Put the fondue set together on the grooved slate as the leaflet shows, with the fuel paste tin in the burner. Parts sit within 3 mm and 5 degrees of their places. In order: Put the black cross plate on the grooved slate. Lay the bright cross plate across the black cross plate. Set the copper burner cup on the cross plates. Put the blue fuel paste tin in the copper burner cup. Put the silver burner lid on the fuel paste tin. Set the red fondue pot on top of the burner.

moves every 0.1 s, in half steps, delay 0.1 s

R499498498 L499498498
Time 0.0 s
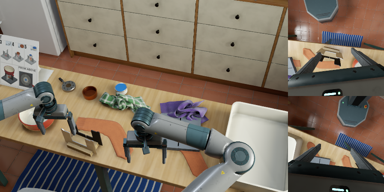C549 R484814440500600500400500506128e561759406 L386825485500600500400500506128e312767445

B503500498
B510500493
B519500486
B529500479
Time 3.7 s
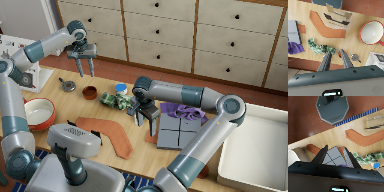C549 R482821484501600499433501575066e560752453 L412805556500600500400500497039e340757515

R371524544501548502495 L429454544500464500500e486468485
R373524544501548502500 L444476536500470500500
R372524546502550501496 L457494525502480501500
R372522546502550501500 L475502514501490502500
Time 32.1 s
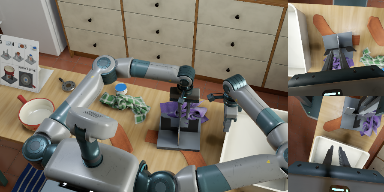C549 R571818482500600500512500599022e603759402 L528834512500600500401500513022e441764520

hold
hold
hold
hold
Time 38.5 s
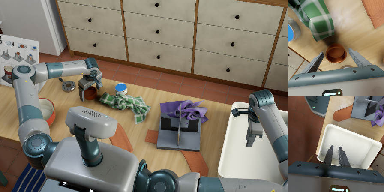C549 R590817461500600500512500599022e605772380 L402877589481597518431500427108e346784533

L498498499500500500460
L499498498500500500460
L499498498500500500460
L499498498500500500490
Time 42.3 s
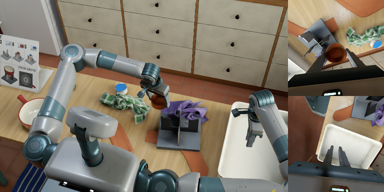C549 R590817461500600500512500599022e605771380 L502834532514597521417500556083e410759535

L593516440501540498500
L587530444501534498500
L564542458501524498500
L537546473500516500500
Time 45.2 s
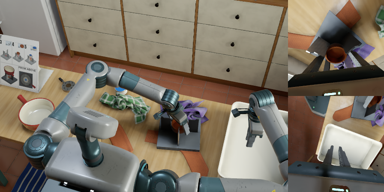C549 R590817461500600500513500599022e605772380 L524864518520597516439500579100e430780531

L490462493
L484434489
L480412484
L470398487500496500500
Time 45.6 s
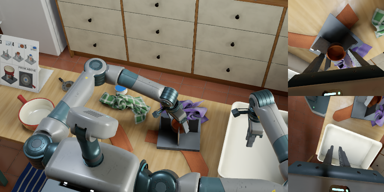C549 R590817461500600500512500599022e605772380 L523857517521597516439500579100e429777531

L457392496499488502500
L442404519498480501500
L424426545498472501500
L411456568497468503500
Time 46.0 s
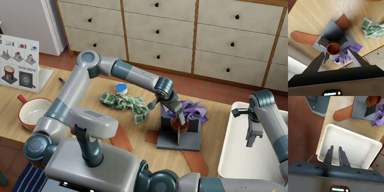C549 R590817460500600500512500599022e605772380 L516841518519597517433500574100e424766532

L404480585497466503500e417484522
L404498593497468503500e415496521
L404510595497470503500e415502519
L404516595497472503497e416510517
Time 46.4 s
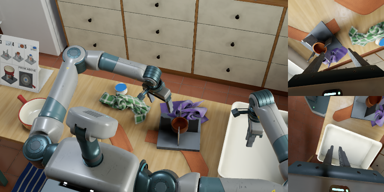C549 R590817461500600500512500599022e605772380 L500837532514597519420500560100e409762536

L406518595498474501500e416518515
L406518595498474501500e419520512
L405518597499474502500
L405516597499474502500
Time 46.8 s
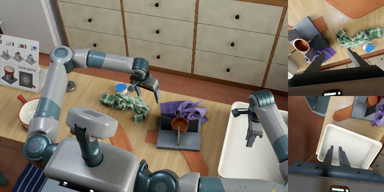C549 R590817461500600500513500599022e605772380 L484841548511598519412501547097e394764539

L406516595499474502500
L406516595498474501500
L406518595498474501500
L405518597498472501497
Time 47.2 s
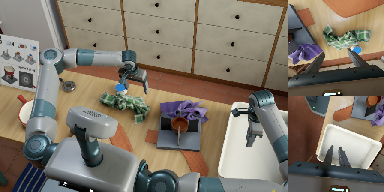C549 R590817461500600500512500599022e605772380 L469844565507598519406500533097e382767539

L407520596498470501500
L410526593498470501500
L416534588499472502500
L431542574500476500500e483526501
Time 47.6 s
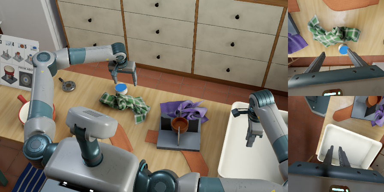C549 R590817461500600500512500599022e605772380 L454848581503598517401500517094e373771539

L451544554500482500500e492520500
L472536531e502516501
Re499498504 L488522513e505518504
L496506505502498501500e508512502
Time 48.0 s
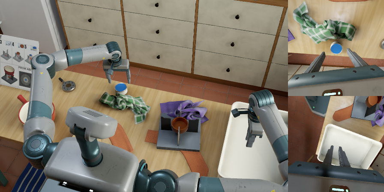C549 R590817461500600500513500599022e605772380 L446855590501599517400500507094e370774539

Le508506502
L496500499
hold
hold
hold
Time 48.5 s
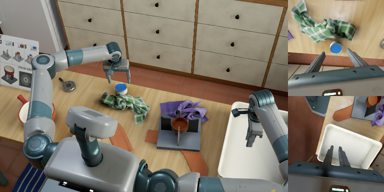C549 R590817461500600500512500599022e605771380 L446856590501598517400500506094e371775539

L498522501
L498544506
L498564508
L497568510
L498558508
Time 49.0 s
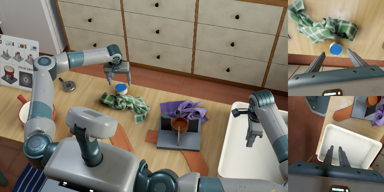C549 R590817461500600500513500599022e605771380 L446861591501599517400500506094e371779539

L498546506
L498526506
L498514501
hold
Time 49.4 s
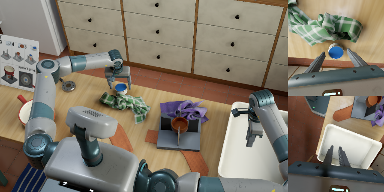C549 R590817461500600500512500599022e605771379 L446870593501599517400500506094e373784540

hold
hold
L498498499501500498460
L498498499500500500460
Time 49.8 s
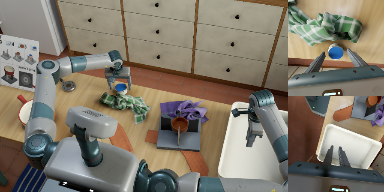C549 R590817461500600500513500599022e605771379 L446871593501598517400500506094e373784540

L498498499500500500460
L499498498500500500490
L499498498500500500490
L499498498500500500490
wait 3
